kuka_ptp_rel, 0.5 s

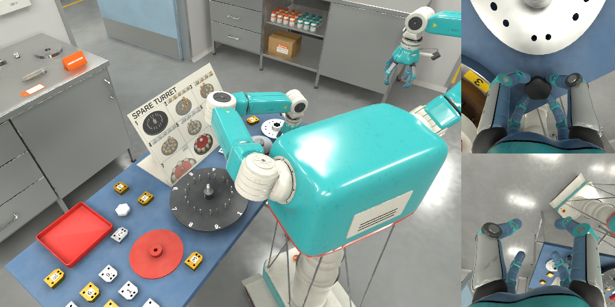R joints 26 138 -12 122 -42 81 111, 277 -410 269, 0 0 -100, 0 100 0, 71, tips 0 -42 123, 42 0 123, 0 42 123, -42 0 123. L joints 91 17 -83 97 -92 79 48, 356 -38 19, 0 -1 -100, 65 -76 1, 37, tips 0 25 123, 25 0 123, 0 -25 123, -25 0 123. Torso joints 410. Base. Camera -421 544 908, 66 -28 -70, -40 -91 -2

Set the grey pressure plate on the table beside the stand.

R: PTP_REL {A1 0.10, A2 0.01, A3 -0.10, A4 0.04, A5 -0.01, A6 -0.01, A7 -0.02}
R: GRIP(70.5)
L: PTP_REL {A1 4.16, A2 2.09, A3 4.27, A4 1.50, A5 4.94, A6 3.77, A7 0.07}
L: GRIP(63.5)
L: SET_thumb({thumb_x 0.0, thumb_y 12.2, thumb_z 0.2})
L: SET_index({index_x 12.0, index_y 0.0, index_z 0.2})
L: SET_middle({middle_x 0.0, middle_y -12.6, middle_z 0.1})
L: SET_ring({ring_x -12.1, ring_y 0.0, ring_z 0.2})
